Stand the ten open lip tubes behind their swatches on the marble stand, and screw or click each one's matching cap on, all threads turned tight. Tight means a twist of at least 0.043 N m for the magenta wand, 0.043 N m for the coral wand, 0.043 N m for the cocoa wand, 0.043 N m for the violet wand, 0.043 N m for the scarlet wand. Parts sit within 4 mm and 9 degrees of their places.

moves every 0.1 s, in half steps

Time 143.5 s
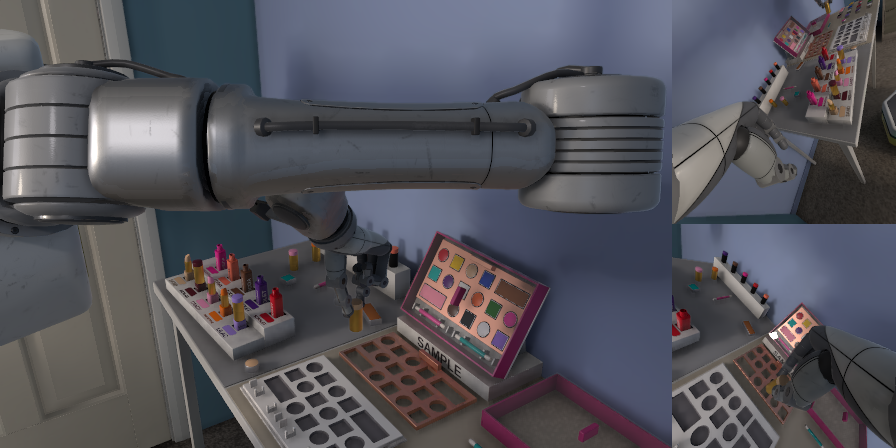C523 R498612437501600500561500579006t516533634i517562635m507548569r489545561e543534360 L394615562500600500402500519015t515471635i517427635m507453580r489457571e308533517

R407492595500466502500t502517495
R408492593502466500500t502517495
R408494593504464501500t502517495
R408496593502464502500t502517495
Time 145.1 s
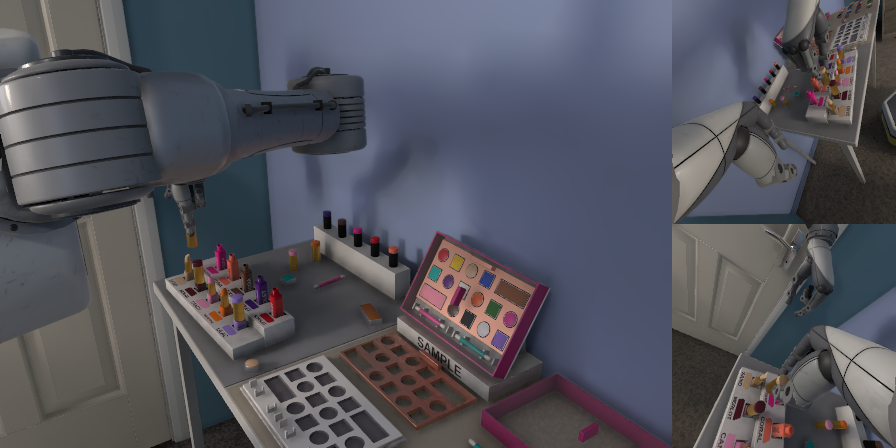C523 R421617519501600498467502594006t516534634i517563635m507549567r489547560e490546440 L394614562500600500402500519015t515471635i517427635m507453580r489457571e308533517

R479526524504490503500t502517495e465532509
R496518507t502517495e487514502
R504508501t502517495e493500503
Rt502517495
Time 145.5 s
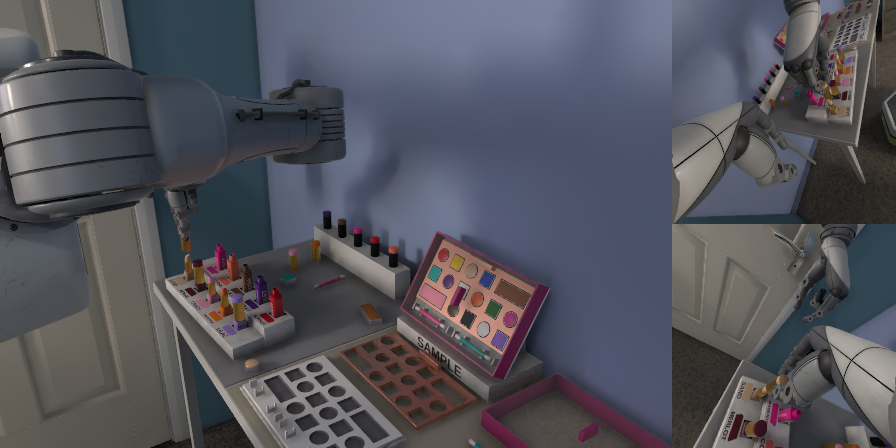C523 R416622524500600499460501592006t516534634i517563635m507549567r489547560e486549442 L394614562500600500402500519015t515471635i517427635m507453580r489457571e308533517

Rt502517495
Rt502517495
Rt502517495
Rt502517495
Rt502517495i502485495
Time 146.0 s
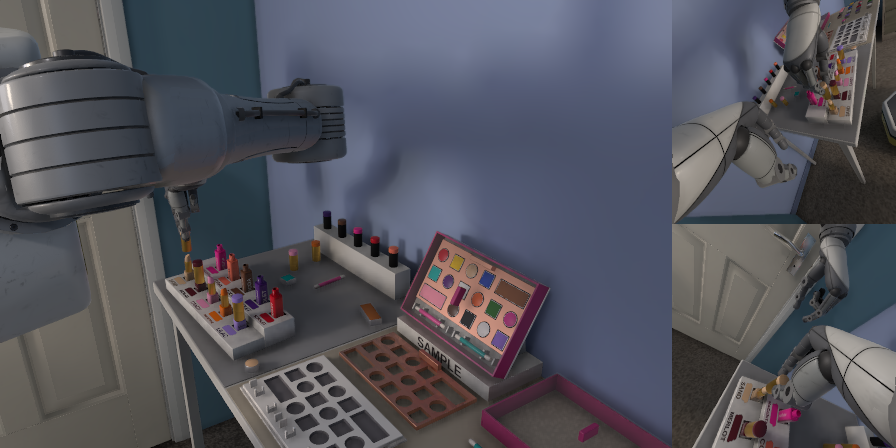C523 R416622524500600500461500592006t516534634i517563635m507549567r489547560e486549442 L394615562500600500402500519015t515471635i517427635m507453580r489457571e308533517

Rt502517495
R501498494t502517494
hold
hold
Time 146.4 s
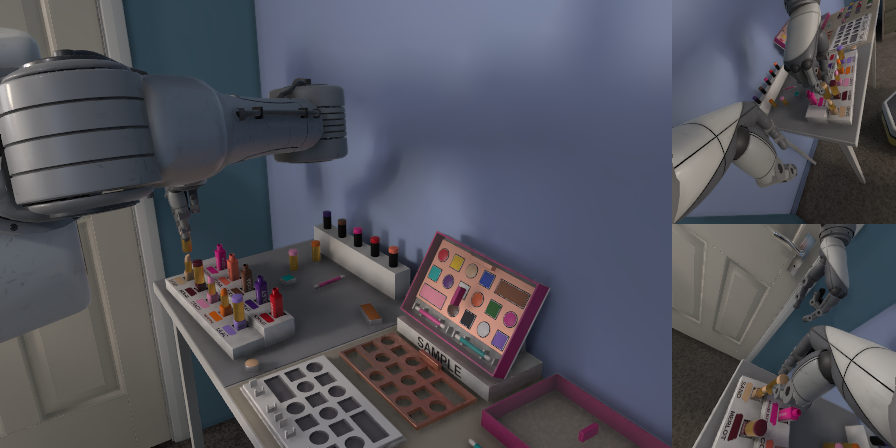C523 R416622524500600500461500592005t516535634i517564636m507549567r489547560e486549442 L394614562500600500402500519015t515471635i517427635m507453580r489457571e308533517

Rt502516495i503483494
Rt502515495
R498498498502500500500t502515495
R496504497504500501500t502515495
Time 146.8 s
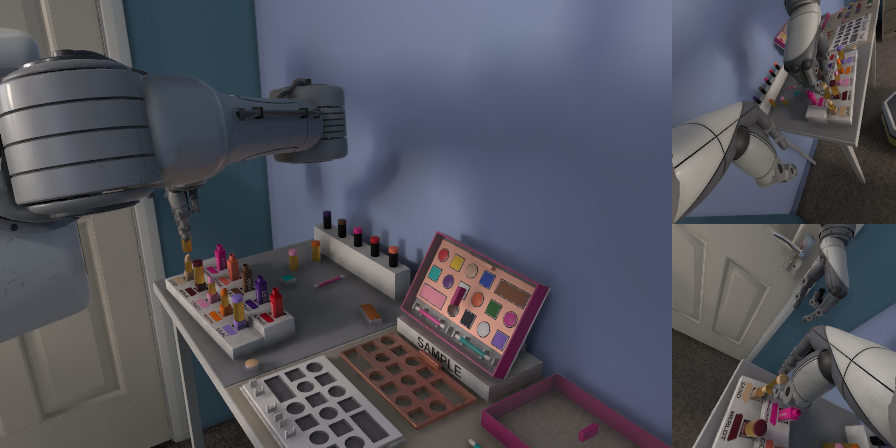C523 R416622524500600500461500592005t516535633i517564636m507549567r489547560e486549442 L394614562500600500402500519015t515471635i517427635m507453580r489457571e308533517

R497510495504500501500t502516495
R499514496t502516495
R499518496t502516495
R499522496t502516495
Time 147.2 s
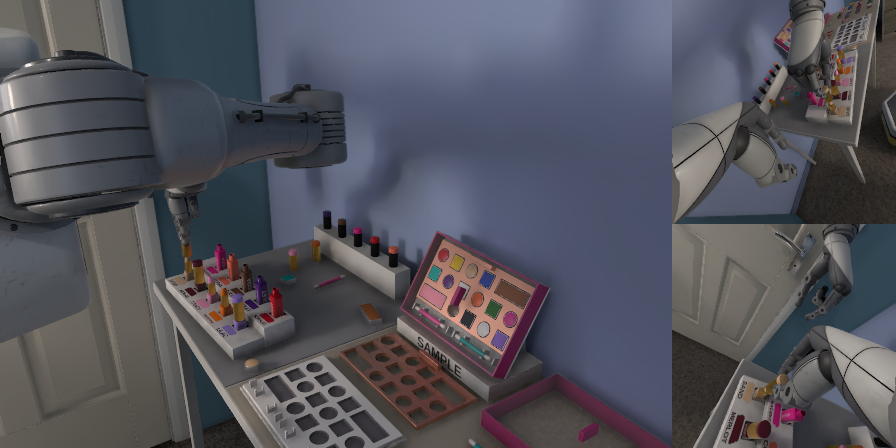C523 R416625524499600502461498592006t516534634i517564636m507549567r489547560e486551441 L394614562500600500402500519015t515471635i517427635m507453580r489457571e308533517

R499524496t502516495
R499526496t502516495
R500520498t502516495
Rt502516495
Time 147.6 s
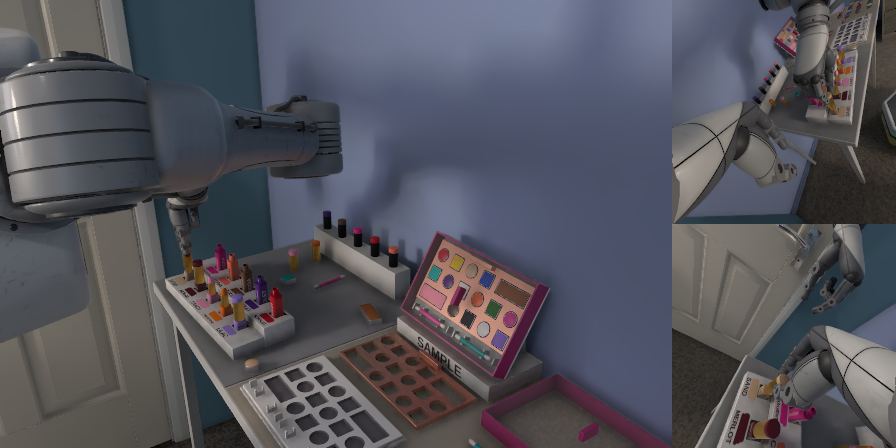C523 R416631524499600501461498592006t516534634i517564636m507549567r489547560e484554441 L394614562500600500402500519015t515471635i517427635m507453580r489457571e308533517

Rt502516495
Rt502516495
Rt502516495
R501502496t501508498i501491497
R501510496500498500500t500501500i500499500
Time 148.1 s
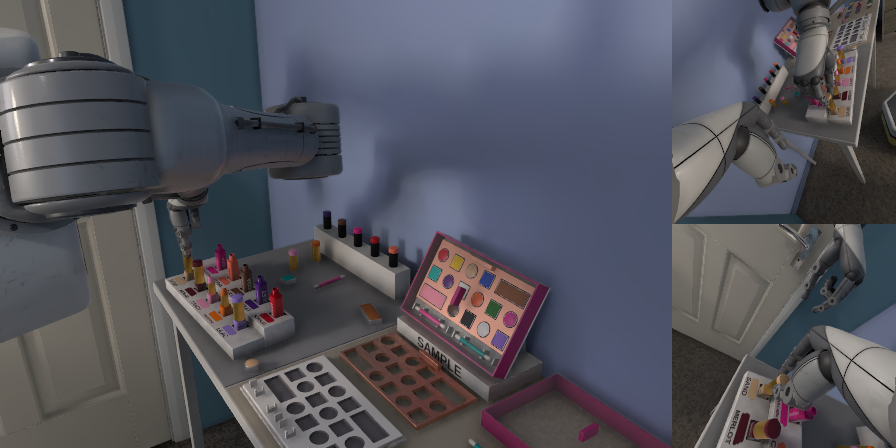C523 R416631524499600502461498592006t516534634i517564636m507549567r489547560e484555441 L394614562500600500402500519015t515471635i517427635m507453580r489457571e308533517

R499512496t500499500i500501500
R499506496502498500500
Rt500500499i500501500
R501498496500500500500t500499500
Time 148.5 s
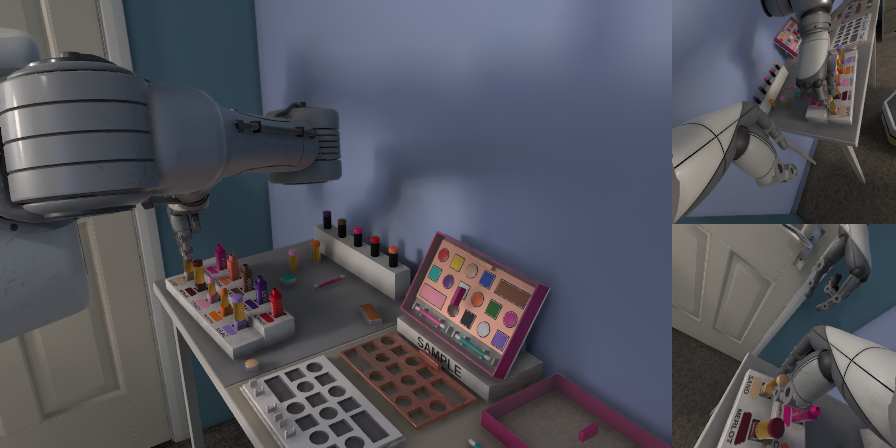C523 R416633524499600502459498591009t516532634i517566636m507549567r489547560e484556441 L394614562500600500402500519015t515471635i517427635m507453580r489457571e308533517

Rt499495500i499505500m500500501
Rt499494500i499508499m500500502r500498505
R501490496t499496500i499507499m500498508
R503478496500502500500t500499500i500503499m500497507r500499506
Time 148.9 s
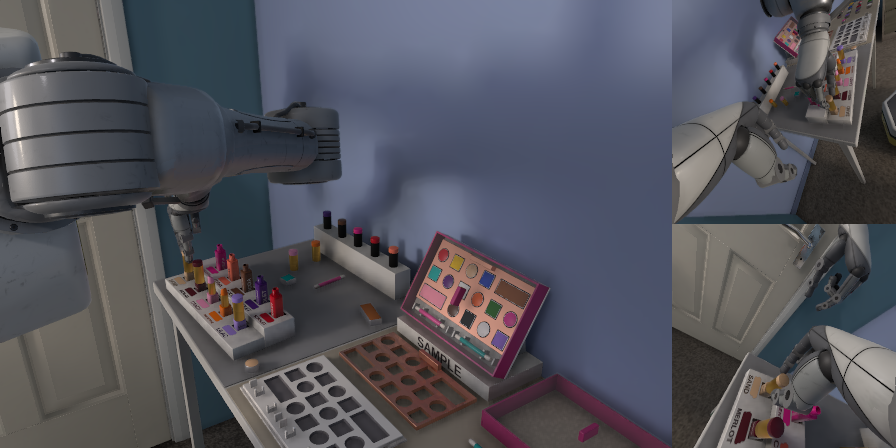C523 R416633524499600502459498591017t515527634i516572635m507548570r489545564e484556441 L394615562500600500402500519015t515471635i517427635m507453580r489457571e308533517

R500472500t500501500m500499507r500499506
R494472509498502500500t500502500i500499500m500501504r500499505
R490482518m500501504r500499504
R489494522498500498500r500499502
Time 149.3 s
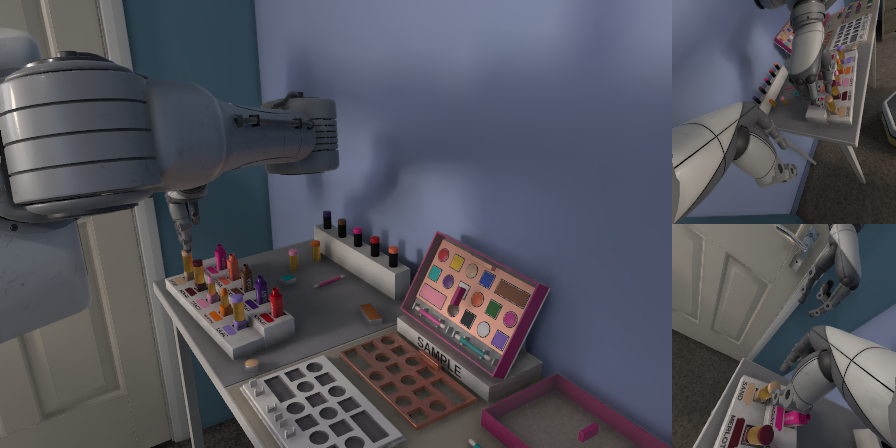C523 R415628527499600501461499592015t515529634i516573635m507547577r489544570e482553442 L394614562500600500402500519015t515471635i517427635m507453580r489457571e308533517

R489506514m499500502
R495516505m499500502
R500520498
R503526495t500500501m500500501
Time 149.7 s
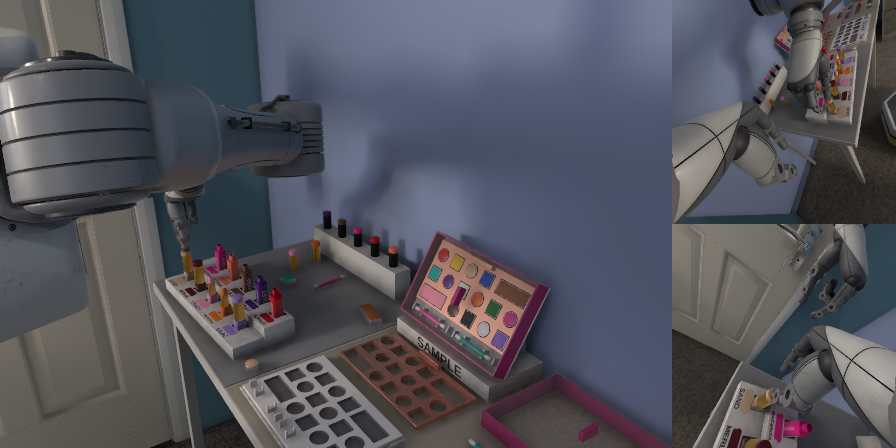C523 R413629529500600500460500592014t515530633i516573635m506547580r489543571e478554443 L394614562500600500402500519015t515471635i517427635m507453580r489457571e308533517

R503528496
R504528499t500498502
R504518501
R502500498t499496502
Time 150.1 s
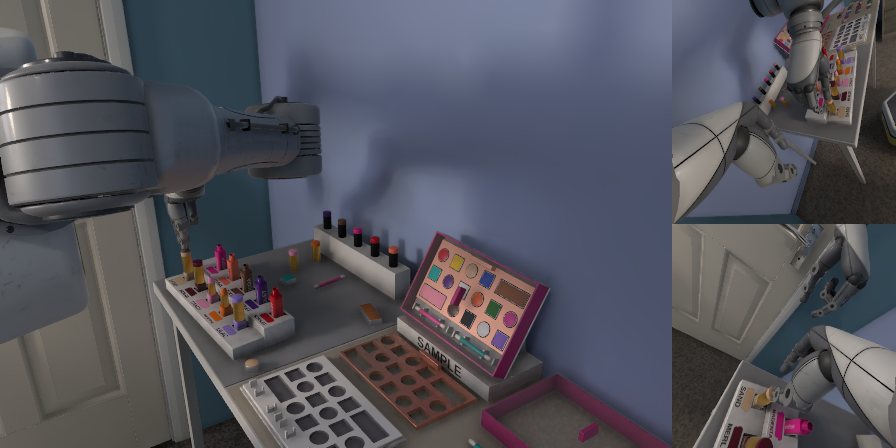C523 R414630529500600499460501592013t515531633i516573635m507547580r489543571e478555443 L394614562500600500402500519015t515471635i517427635m507453580r489457571e308534517

R506492489
R514492470
R516496462
R509502473t500501500
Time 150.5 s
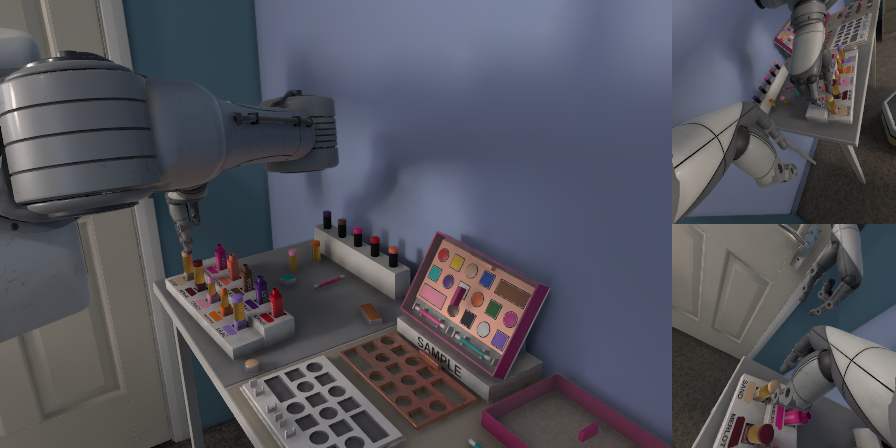C523 R416629526500600500461500592016t515528635i516573635m507547580r489543571e484552442 L394615563500600500402500519015t515471635i517427635m507453580r489457571e308533517

R502504488
Rt500501499
hold
hold
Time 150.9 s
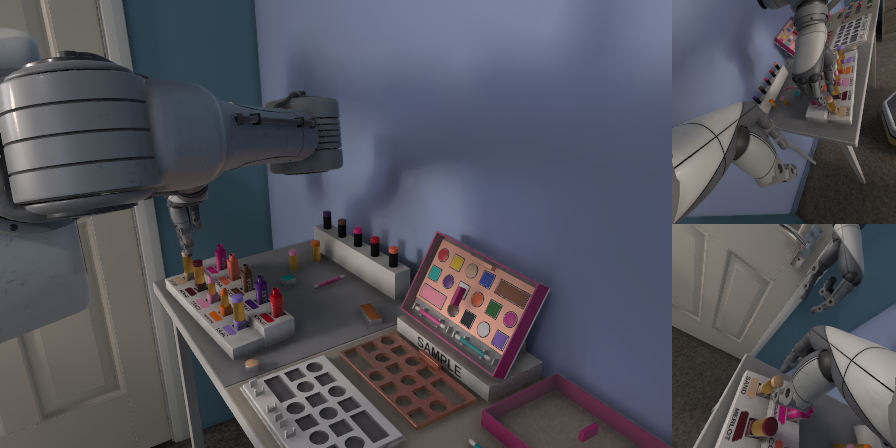C523 R416630524500600500460500592015t515529634i516573635m507547580r489543571e484553441 L394615562500600500402500519015t515471635i517427635m507453580r489457571e308533517

hold
R499512496t501503500i500497500
R496526497t501504500i500496500
R498522500i500495500
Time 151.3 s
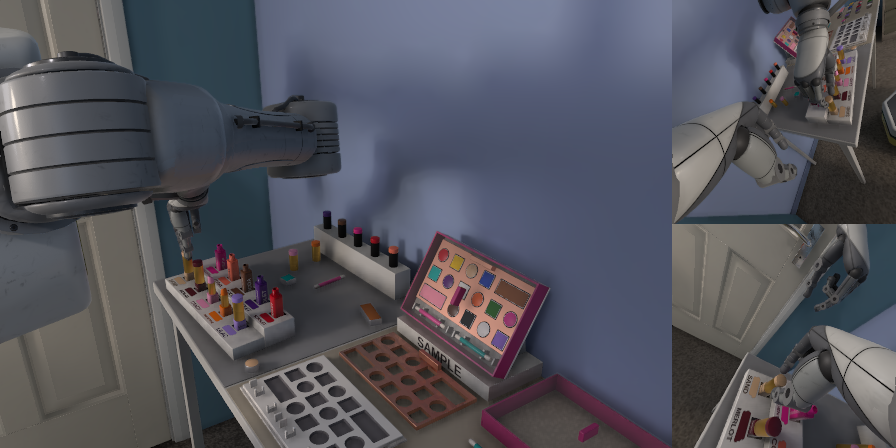C523 R416632524500600500460500592013t515530634i516572635m507547580r489543571e483555441 L394614562500600500402500519015t515471635i517427635m507453580r489457571e308533517

Rt500503500i500495500
Rt500503500i500495500
Rt500503500i500495500
Rt499500500i500498500
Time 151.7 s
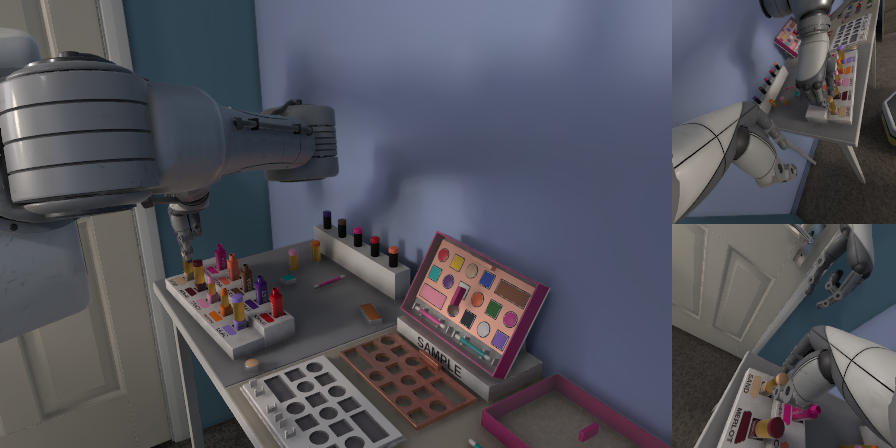C523 R416634524500600500460500592007t516533634i517567636m507547580r489543571e483555441 L394614562500600500402500519015t515471635i517427635m507453580r489457571e308533517

R499496496t500505499i501494498m500500499r500500499
R499492496t501511497i502489496m500500496r500500497
R499488496t501515495i502487495
Rt501514495r500500497
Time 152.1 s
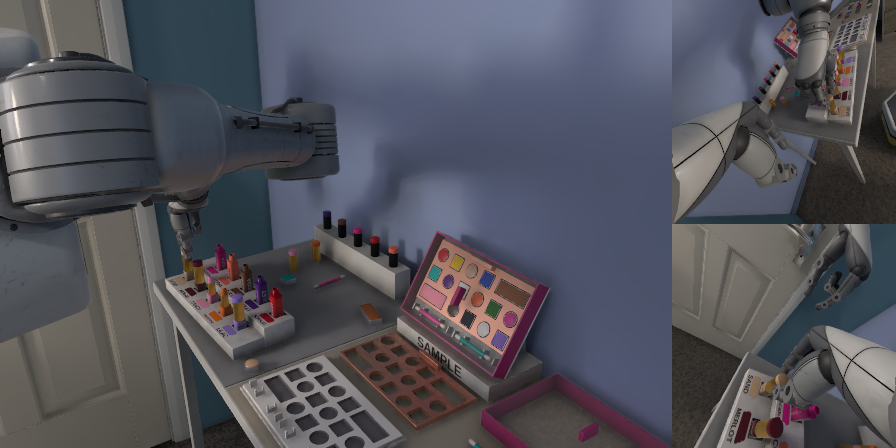C523 R416633524500600500460500592006t516534634i517564635m507547577r489543569e483555441 L394614562500600500402500519015t515471635i517427635m507453580r489457571e308533517

Rt501515496i502487496m500500497r500500497
Rt501514496m500500497r500500497
Rt501514496m500500497r500500497
Rt501514496m500500497r500501497
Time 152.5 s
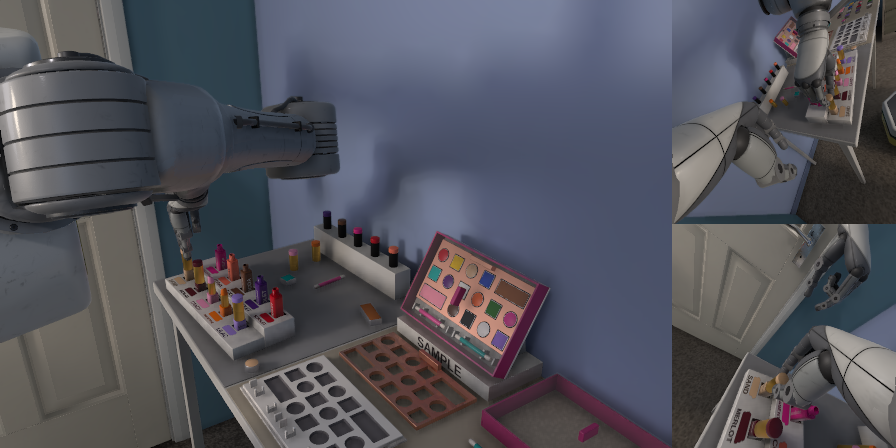C523 R416633524500600500460500592005t516535634i517565635m507547574r489543566e483554442 L394614562500600500402500519015t515471635i517427635m507453580r489457571e308533517

Rt501510497i502490497m500500498r500500498 L503498496t500501500i500499500
R501502496500498500500t500503499i500497499m500500501r500500501 L519498496500502500500t500504499i500496500
R501508496t500499500i500501500 L542498492500506500500
L578498489500512500500
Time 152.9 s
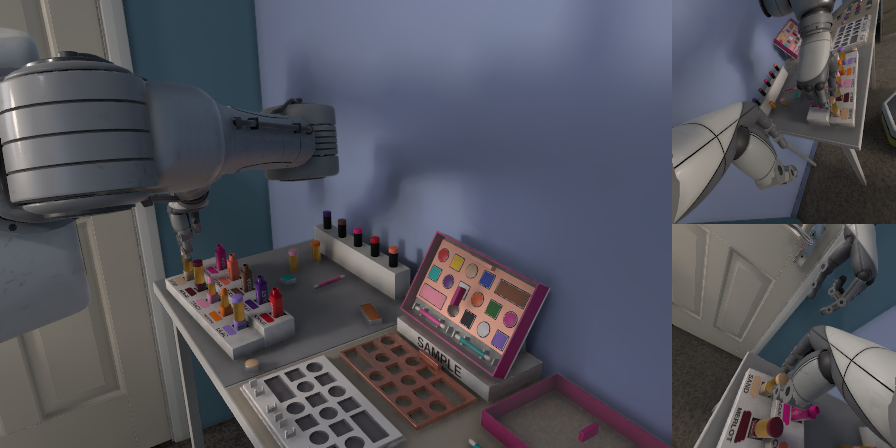C523 R416634524500600500460500591007t516534634i517566636m507547574r489544565e483555441 L399615562500600500402500521019t515474634i517425635m507453580r489457571e310536518

Rt500499500i500501500r500500501 L607498487500516500500t500501500
R500498498 L627500487502518500500e592562541
Rt499497500i499503500 L638502485502520498500e608558540
Rt499496500i499504500 L642502484500520498500e625554538
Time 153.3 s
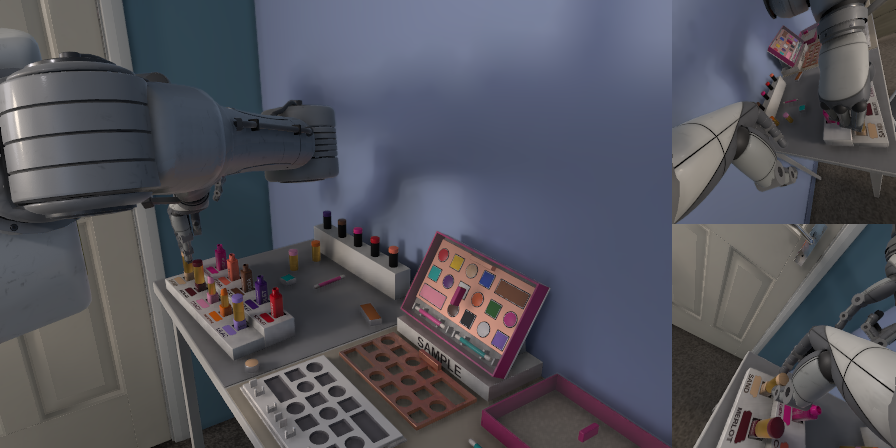C523 R416634524500600500460500591009t516532634i517567636m507547574r489544566e483556441 L421615560500600500405500533020t514475634i517424635m507453580r489457571e329548527

L640506484500520500500
Rt500499500i500503500m500500502r500500503 L640510484502520498500
R499492496m500499504r500500504 L638518483502520498500
R499474496r500500504 L634528484502520498500
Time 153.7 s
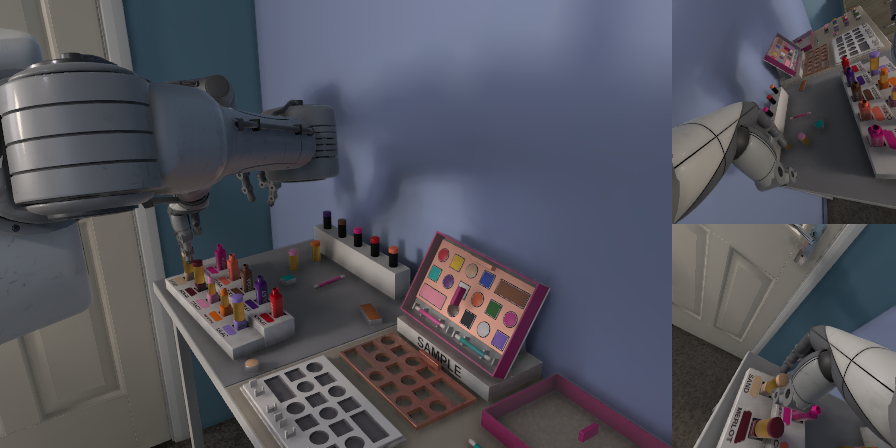C523 R416634524500600500460500591014t515529634i516571636m507547576r489543568e483555441 L456618556500600499413500549020t514475634i517424635m507453580r489457571e359558531

R502452492500502500500m500500502r500500503 L628540485502518498500
R515430475m500500502 L607556487502516498500
R532422453e561452482 L580568490502512498500
R552436425m500500502e585460462 L542558492
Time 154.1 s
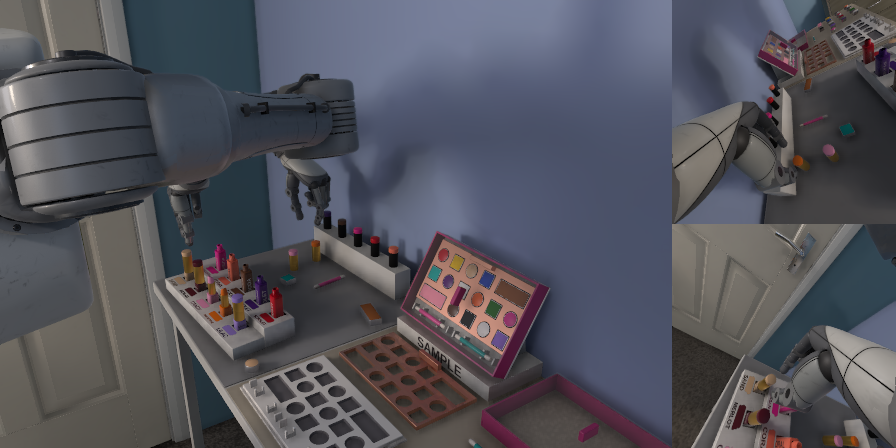C523 R418623521500600500461500592014t515530634i517572636m507547579r489543571e491546440 L478628554500600499419501559020t514475634i517423635m507453580r489457571e389564525

R565458401 L513542495
R573474390 L498524498502500498500
R576484389 L496510497
R578490387
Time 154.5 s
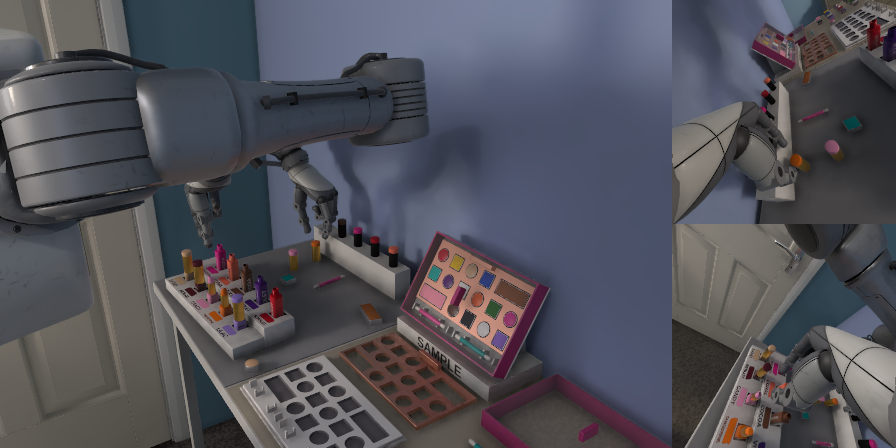C523 R434614498500600501461499592014t515530634i516572636m507547580r489543571e513539426 L482637554500600499420501560020t514475634i517423635m507453580r489457571e394567523

R578492387
R578496387
R576498387
R576498385
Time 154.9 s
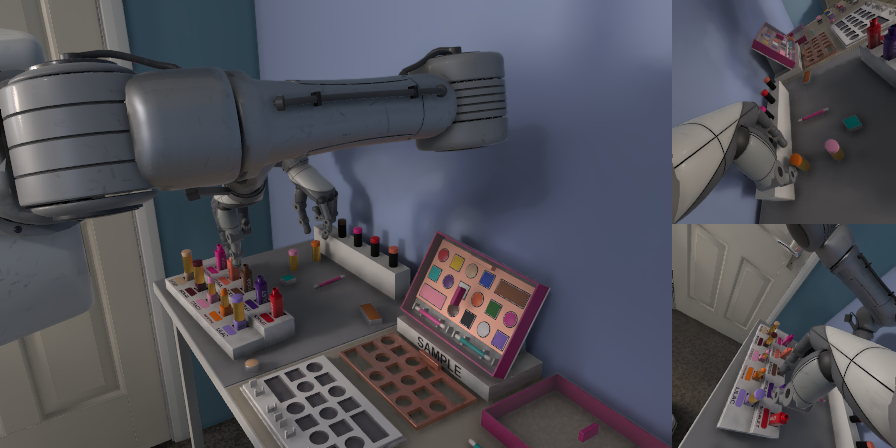C523 R451613474500600501461499592014t515530634i516572636m507547580r489543571e530535405 L482637554500600500420501560020t514475634i517423635m507453580r489457571e393567523

R578500385
R578500387
R576502389
R571502394
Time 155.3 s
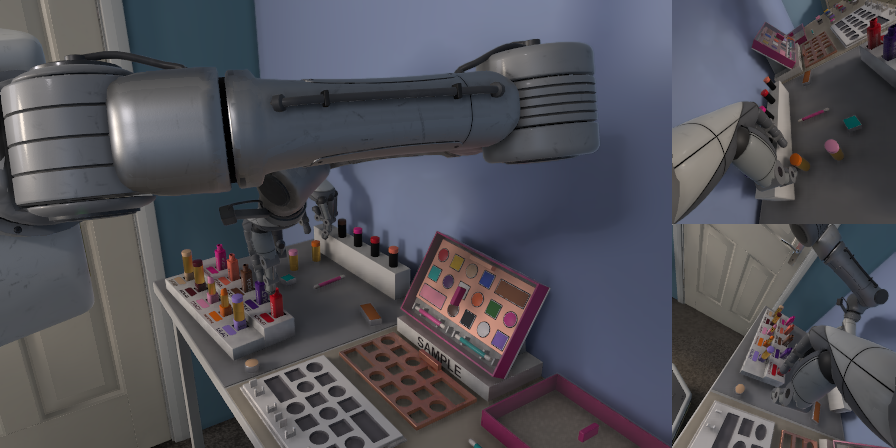C523 R468613450500600501461499592014t515530634i517572636m507547580r489543571e541530377 L482637554500600500420501560020t514475634i517423635m507453580r489457571e393567523

R561502408
R544504433
R525506458
R510506482
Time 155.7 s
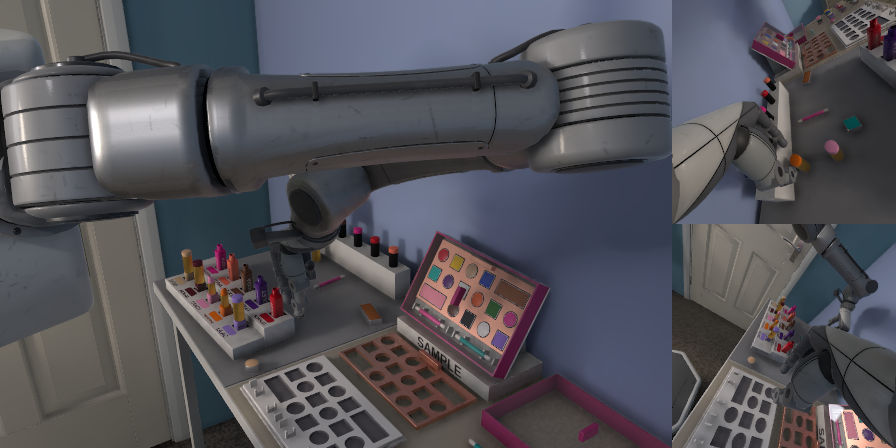C523 R478613436500600501460499592014t515530634i517572636m507547580r489543571e543525357 L482637554500600500420500560020t514475634i517423635m507453580r489457571e393567523

R501506494
hold
hold
hold
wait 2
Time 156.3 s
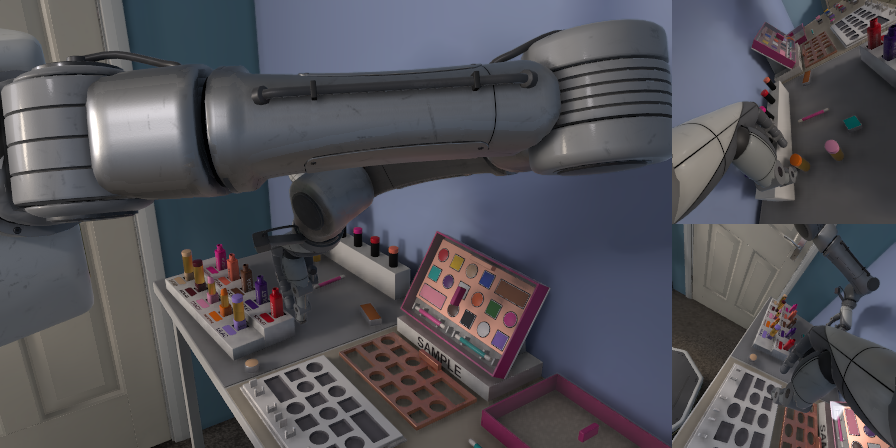C523 R479614435500600500460500592014t515530634i516572636m507547580r489543571e543526357 L482637554500600500420501560020t514475634i517423635m507453580r489457571e393567523

R496500501
L496498497
R496500501
R496498499
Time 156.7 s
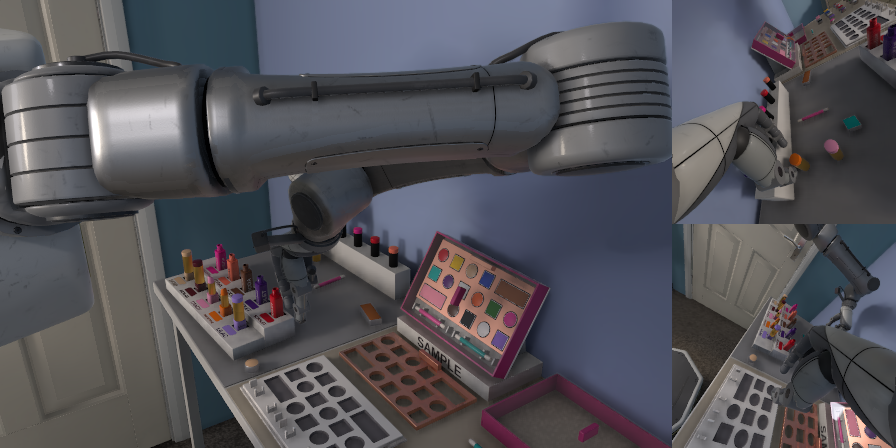C523 R478614435500600500460500592014t515530634i516572636m507547580r489543571e543526357 L482637554500600500420501560020t514475634i517423635m507453580r489457571e393567523

hold
hold
L497514495t501497500i500503500
L497528495t501496500i500505500
L497530495t501496500
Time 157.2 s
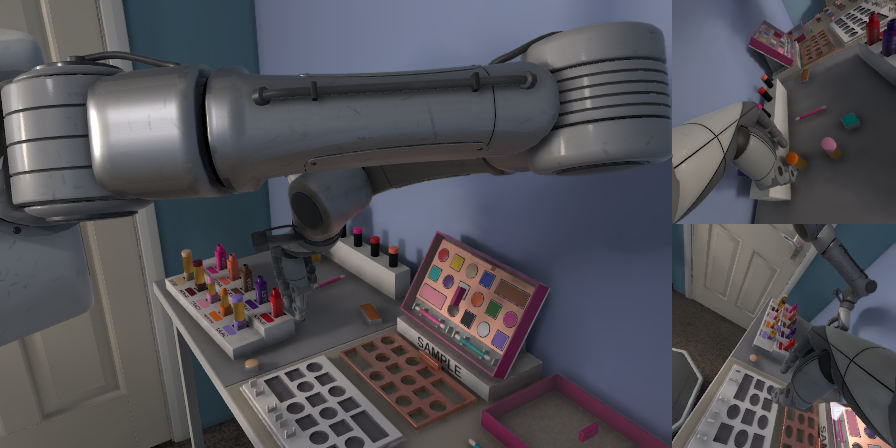C523 R478614435500600500460500592014t515530634i517572636m507547580r489543571e543526357 L481640554500600500420501560017t515473634i517426636m507453580r489457571e394569522

L498522498t501496500i500505500
L498512498i500505500
Lt501497500i500505500
L497498495t501497500i500505500
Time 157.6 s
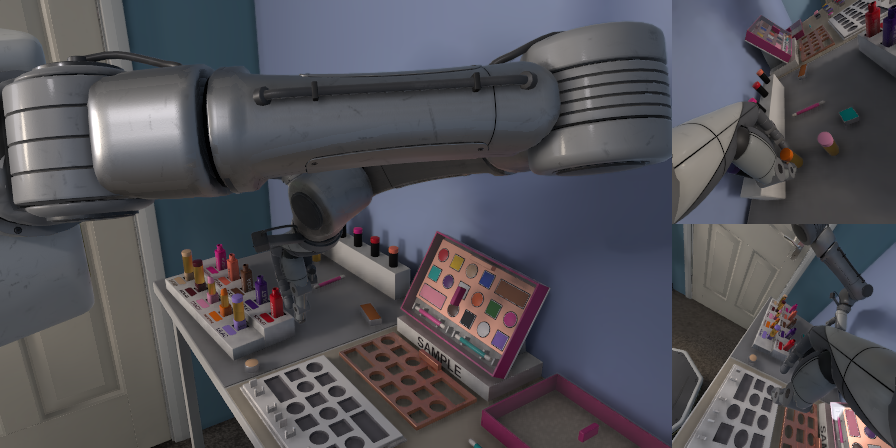C523 R478614435500600500460500592014t515530634i516572636m507547580r489543571e543526357 L481644554500600500420501560010t515469634i517431636m507453580r489457571e396570521

Li500506500
Lt500497501i500506500
L498494498t500499500i500503499
L498482498t500491498i501508497m500500498r500500499e507484504
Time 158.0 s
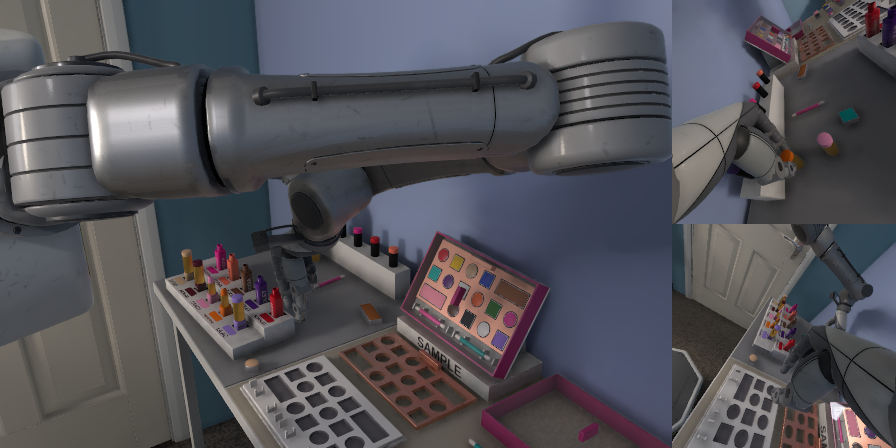C523 R478614435500600500460500592014t515530634i516572636m507547580r489543571e543526357 L481644553500600500420501560008t515468635i517435636m507453580r489457571e395570521

L496464497t501484495i502514495m500500496r500500497e498478512
L493432494502502500500t502482494i503515494
L489406483500508500500t502482494i503517494m500500497r500500497
L477396463500516500500t501483495m500500497r500500497
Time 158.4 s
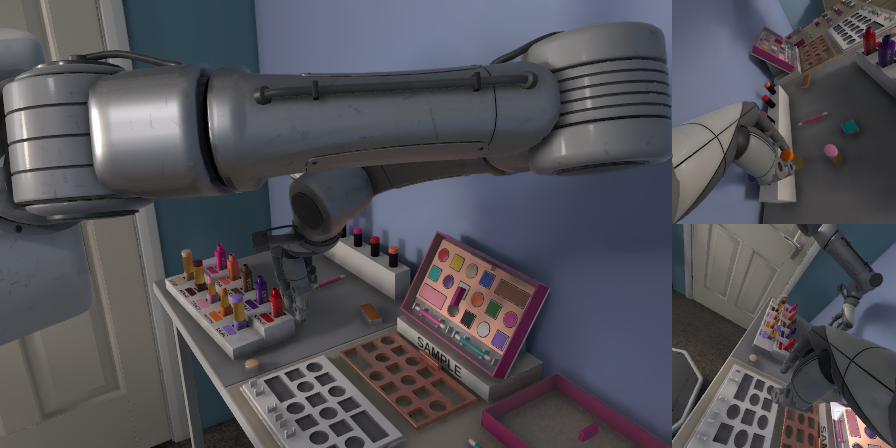C523 R478614435500600500460500592014t515530634i516572636m507547580r489543571e543526357 L480630552500600501421500562005t516466634i517436635m507453576r489457568e389564525

L463402439498526502500t501483495m500500497r500500497
L449422420498536502500t501483495m500500497r500499497
L441444406498544500500t501483495m500500497r500499497e450480514
L435464397498548502500t502483495m500500497r500499497e455486509
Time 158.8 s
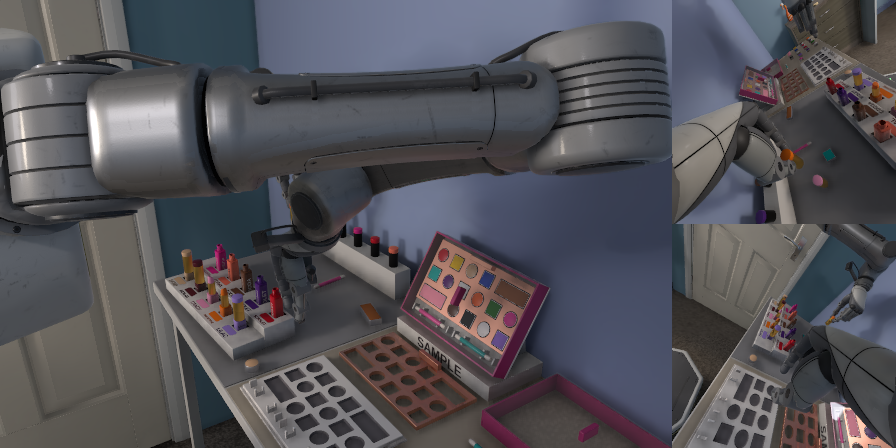C523 R478614435500600500460500592014t515530634i516572636m507547580r489543571e543526357 L471613536501600501439499579005t516466634i517436635m507453573r489456564e375558530

L434478393498550502500t502483495m500500497r500499497e462494505
L432490390498550502500t502483495m500500497
L432500390498552502500t502483495m500499497r500499498
L432508390498552502500t502483495r500499499
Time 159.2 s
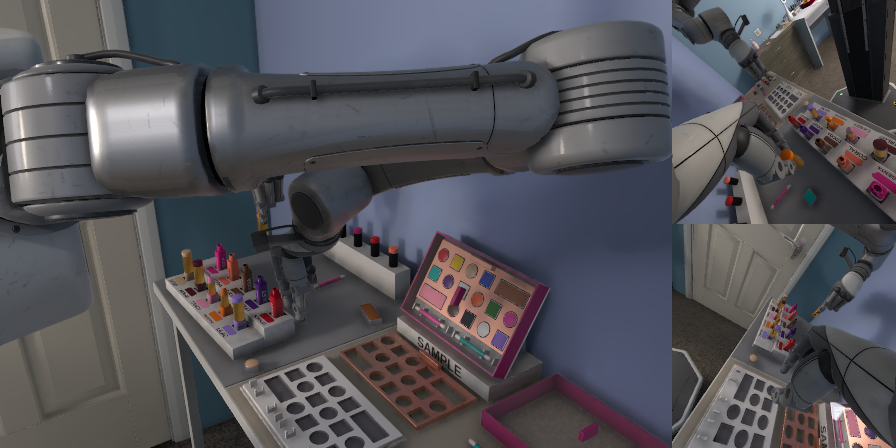C523 R478614435500600500460500592014t515530634i516572636m507547580r489543571e543526358 L458611516501600502468499595005t516466634i517436636m507453570r489455561e366557531

L434516391495550503500t502483495
L441526400497546504500t502483495
L448536414498540502500t502483495r500499500e501522494
L466536444498526502500t502483495
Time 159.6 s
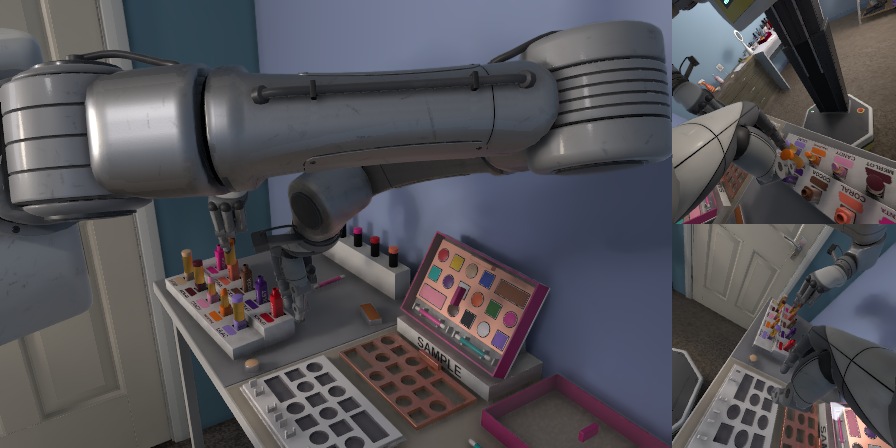C523 R478614435500600500460500592014t515530634i517572636m507547580r489543571e543526358 L443616492501600501506499600006t516466634i517436636m507452568r489454560e363561530

L483532472498512502500t502483495
L494522491t502483495
L496510497t502483495
L498502498t502483494
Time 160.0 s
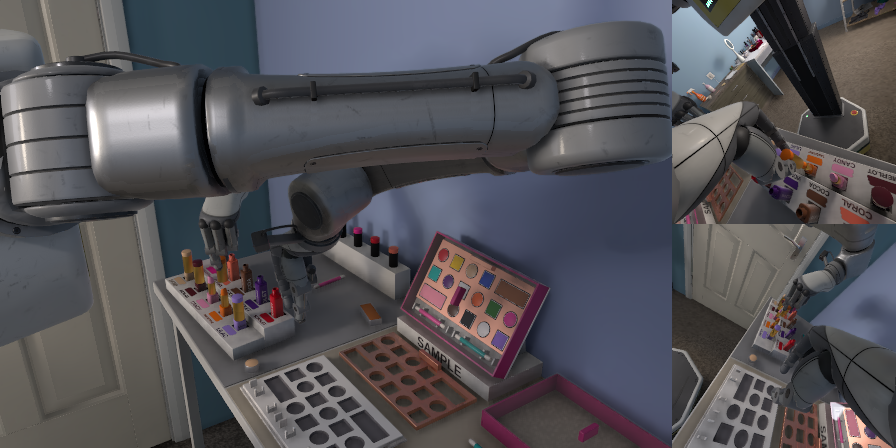C523 R478614435500600500460500592014t515530634i517572636m507547580r489543571e543526358 L441621489500600500511500599006t516466634i517436636m507452568r489453560e363564529

Lt502483494
Lt502483494
Lt501483495
Lt501483495
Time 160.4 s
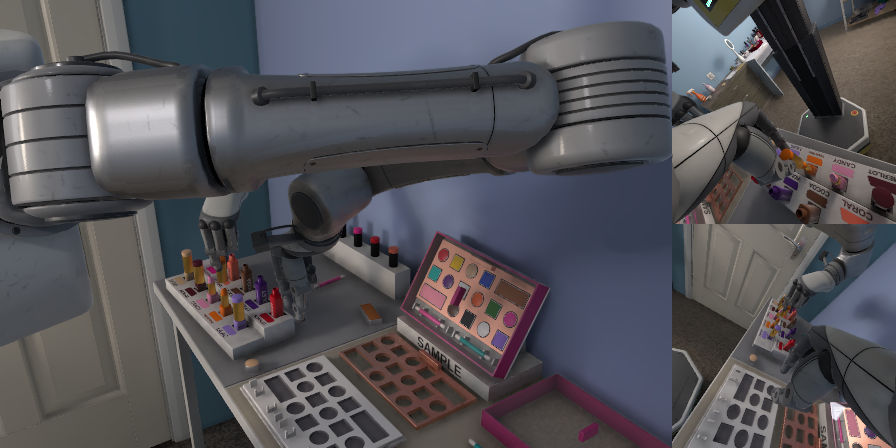C523 R478614435500600500460500592014t515530634i516572636m507547580r489543571e543526358 L441621489500600500511500599006t516465634i517436636m507452568r489453560e363564529

Lt501483495
Lt501483495
L500500500t501483495
Lt501483495
Lt501483495
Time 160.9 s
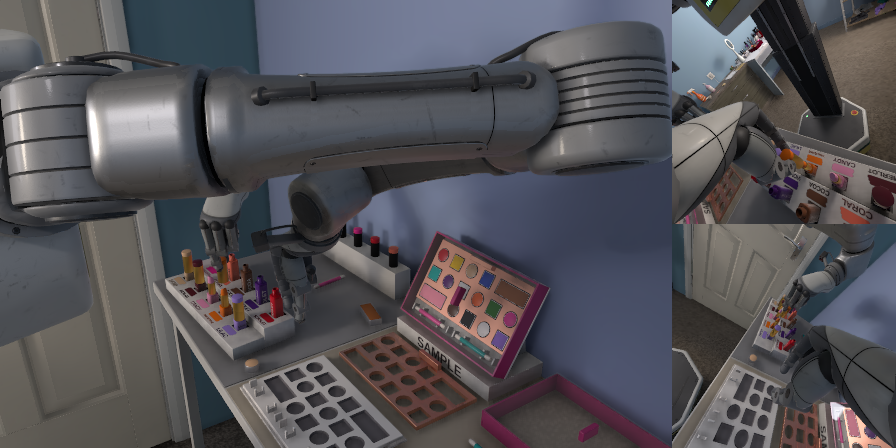C523 R478614435500600500460500592014t515530634i516572636m507547580r489543571e543526358 L442622489500600500511500599006t516466634i517436636m507452568r489453560e363564529

L498498498t501483495
Lt501483494
L498500498t501483494
L499506496t501483494
L499512496500500502500t501483495
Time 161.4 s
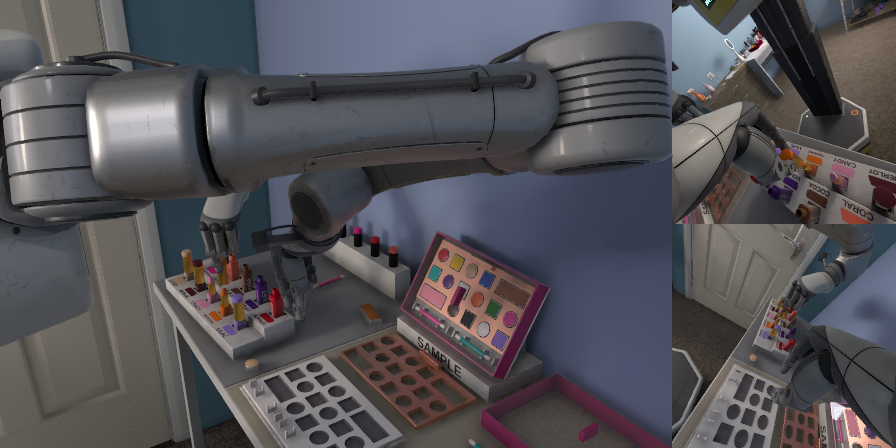C523 R478614435500600500460500592014t515530634i516572636m507547580r489543571e543526358 L442622489500600500511500599006t516465634i517436636m507452568r489453560e363565529

L499516496t501483495
L498520498t501483495
L498522498t501483495
L498524498t501483495
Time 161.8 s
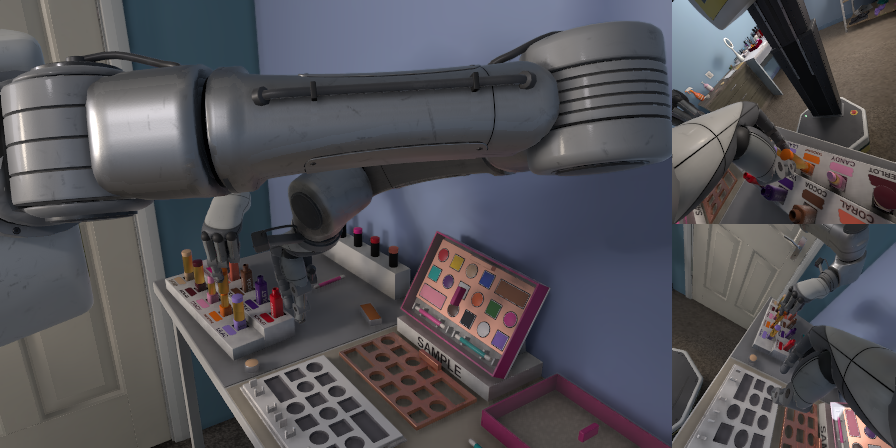C523 R478614435500600500460500592014t515530634i516572636m507547580r489543571e543526358 L442627488499600500511501599006t516466634i517436636m507452568r489453560e364567528

L498526498t501483495
L498520500t501483494
L498508500t501483494
Lt501483494
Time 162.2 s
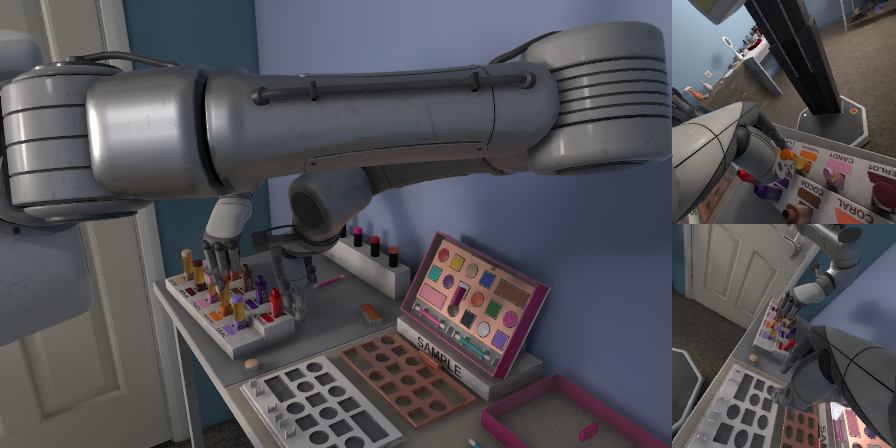C523 R478614435500600500460500592014t515530634i516572636m507547580r489543571e543526358 L442631488499600500511500599006t516465634i517436636m507452568r489453560e364570527

Lt501483495
Lt501483495
L498504498t500491498i501509498
L498512498500498500500t500500499i500500501
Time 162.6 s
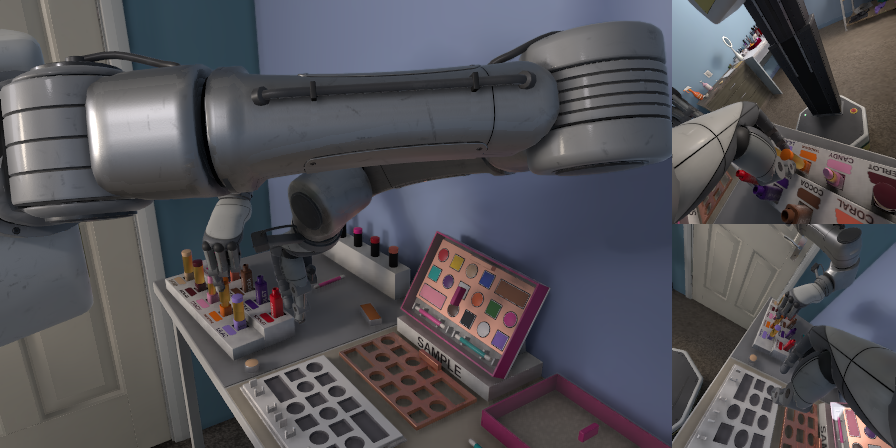C523 R478614435500600500460500592014t515530634i516572636m507547580r489543571e543526358 L442632488499600500511500599006t516466634i517435636m507452568r489453560e364570527

L498512500t500501500i500499500
L498506500
Lt500501500i500500499
Li500499500
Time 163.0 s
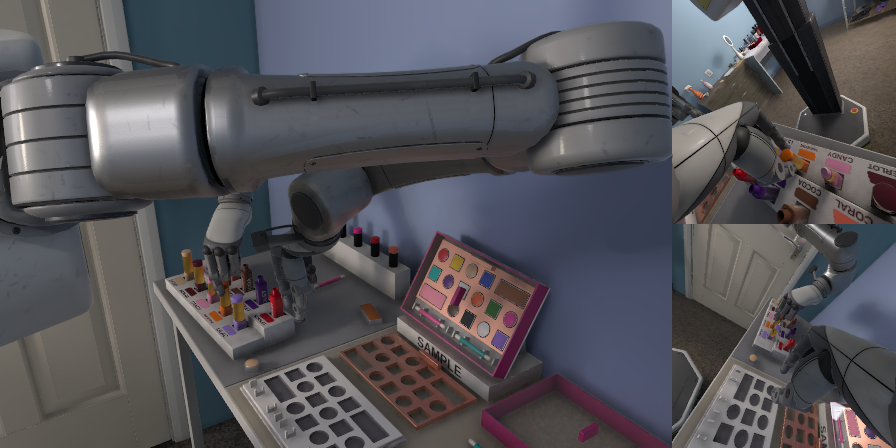C523 R478614435500600500460500592014t515530634i516572636m507547580r489543571e543526358 L441633488499600500511501599009t516468634i517434636m507452568r489453560e364571526

Lt499504499i499495499m500500501
Lt499505500i499493499m500500502r500502505
L500492500t499504500i499495499m500501508
L498480502t500501500i500498500m500501505r500501506
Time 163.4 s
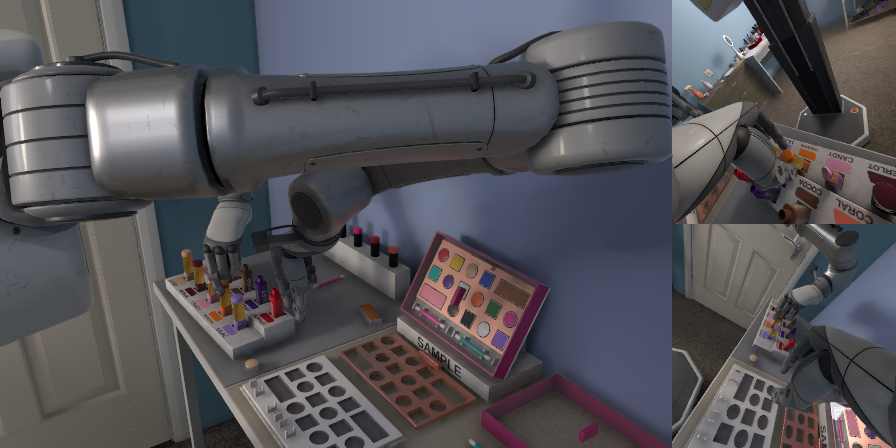C523 R478614435500600500460500592014t515530634i516572636m507547580r489543571e543526358 L442633488499600500511501599016t515472634i516428635m507452571r489455564e364571527

L497474495500502500500t500499500m500503505r500501506
L495474485m500501504r500501505
L495482474500500498500m500501504r500501504
L495494473500500498500r500501502
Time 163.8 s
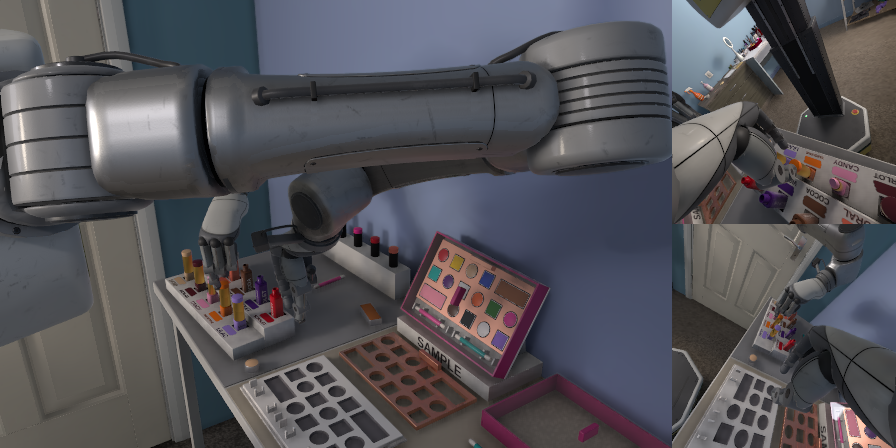C523 R478614435500600500460500592014t515530634i516572636m507547580r489543571e543526358 L441628485500600500511500599014t515471634i517428635m507454578r489456571e363569527

L496508479m500499502
L498518489
L499522496m500499502
L498526500t500501501
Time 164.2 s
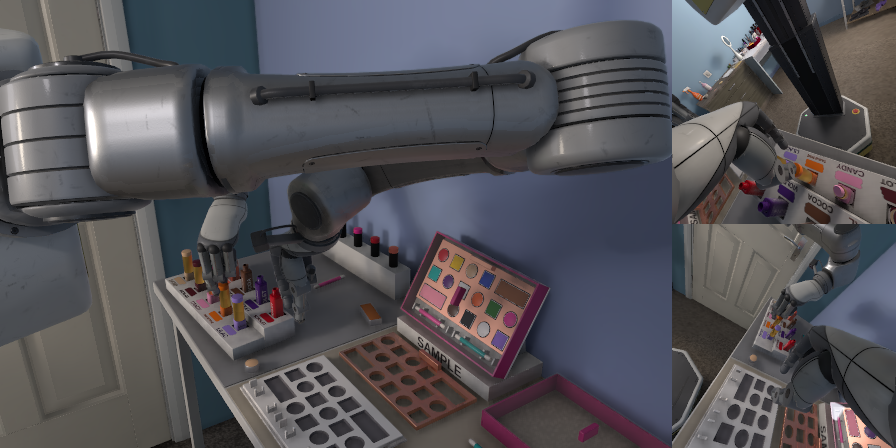C523 R478614435500600500460500592014t515530634i516572636m507547580r489543571e543526358 L441630483500600501511499599012t515469633i517428635m507454579r489457571e364570527

L498526500
L496528499t499503502
L496518499t499504502
L496498499t499505503
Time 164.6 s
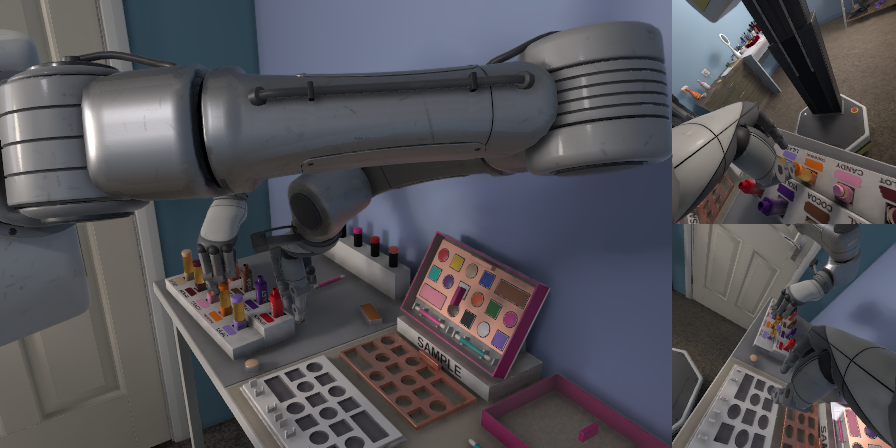C523 R478614435500600500460500592014t515530634i516572636m507547580r489543571e543526358 L441630483500600502511498599012t515469633i517428635m507453580r489457571e364570527

L498490510t499505502
L503492527t499504501
L502498531t500502500
L498504518t500499499
